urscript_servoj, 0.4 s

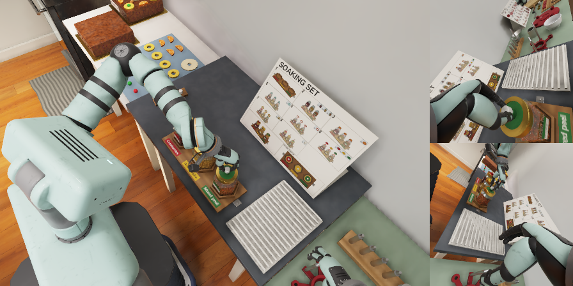R joints 83 109 -69 106 155 -74 -27, 442 -371 1052, 0 0 -100, 51 86 0, 67, tips 13 0 104, 20 79 106, 6 79 106. L joints 111 51 -88 119 87 -66 84, 460 -5 992, 0 0 -100, -80 60 0, 4, tips 14 -28 104, 13 -52 105, 5 -38 53. Torso joints 206. Base. Camera 189 -282 1745, 33 42 -84, 81 -59 2
servoj([1.4550, 1.9000, -1.1988, 1.8494, 2.7012, -1.2894, -0.4709]) # right
rq_move(44) # right
set_thumb([0.013, 0.000, 0.104]) # right
set_index([0.020, 0.079, 0.106]) # right
set_middle([0.006, 0.079, 0.106]) # right
servoj([1.9431, 0.8966, -1.5288, 2.0806, 1.5160, -1.1553, 1.4710]) # left
rq_move(243) # left
set_thumb([0.014, -0.028, 0.104]) # left
set_index([0.013, -0.052, 0.105]) # left
set_middle([0.005, -0.038, 0.053]) # left
set_torso([0.206])
set_base([0.000, 0.000, 0.0000])

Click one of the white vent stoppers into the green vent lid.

servoj([1.4537, 1.8997, -1.2001, 1.8494, 2.7009, -1.2876, -0.4731]) # right
set_middle([0.006, 0.080, 0.105]) # right
servoj([1.9406, 0.8950, -1.5296, 2.0803, 1.5126, -1.1552, 1.4728]) # left
rq_move(255) # left
set_thumb([0.014, -0.036, 0.102]) # left
set_index([0.014, -0.044, 0.103]) # left
set_base([0.000, 0.000, 0.0001])
